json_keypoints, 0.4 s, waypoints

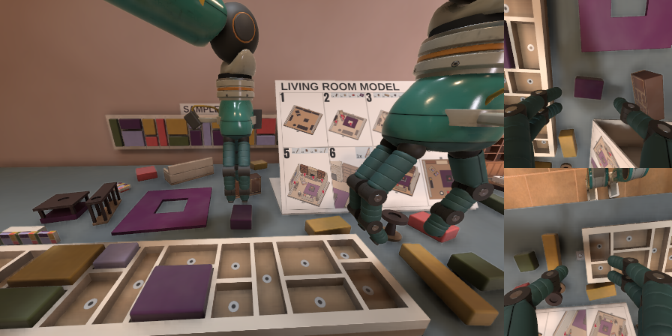R 338 -207 103, 1 1 -100, 14 99 1, 53, tips 0 -36 145, 12 35 147, -12 35 147. L 509 -35 89, 1 0 -100, 99 -10 1, 70, tips 0 44 146, 12 -43 147, -12 -43 146. Base. Camera 197 -14 229, 93 -14 -33, -15 -99 0
{"right": {"points": [336.1, -207.6, 223.2, 332.4, -243.0, 102.9, 342.8, -170.5, 103.6], "thumb": [0.0, -35.8, 145.2], "index": [11.5, 34.6, 146.5], "middle": [-11.5, 34.5, 146.7]}, "left": {"points": [508.0, -34.3, 208.5, 553.5, -39.3, 88.9, 464.1, -29.9, 88.2], "thumb": [0.0, 43.8, 145.7], "index": [11.5, -43.1, 146.5], "middle": [-11.5, -43.2, 146.4]}, "base": [0.0, 0.0, 0.000]}

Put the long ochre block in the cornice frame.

{"right": {"points": [332.2, -282.8, 204.6, 326.9, -319.0, 84.5, 338.5, -246.3, 84.7], "thumb": [0.0, -35.5, 145.3], "index": [11.5, 34.7, 146.6], "middle": [-11.5, 34.9, 146.7]}, "left": {"points": [509.1, -43.3, 190.2, 555.4, -51.3, 70.9, 466.4, -36.2, 69.5], "thumb": [0.0, 44.1, 145.7], "index": [11.5, -42.8, 146.4], "middle": [-11.5, -43.0, 146.5]}}
